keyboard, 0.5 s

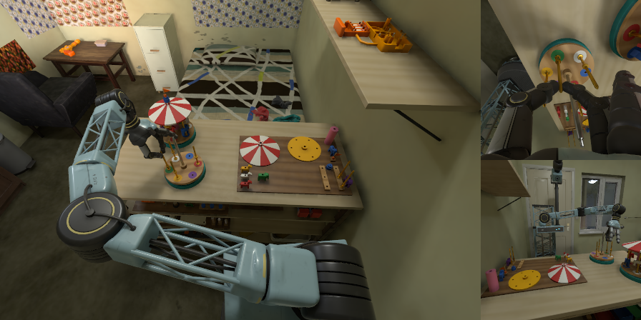R -359 713 597, 29 96 2, 24 -9 97, 3, tips 0 -15 176, 30 106 171, 0 11 178, -30 96 176. Camera 899, 0 79 61, 100 0 0

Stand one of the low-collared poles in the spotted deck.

> f4 x3
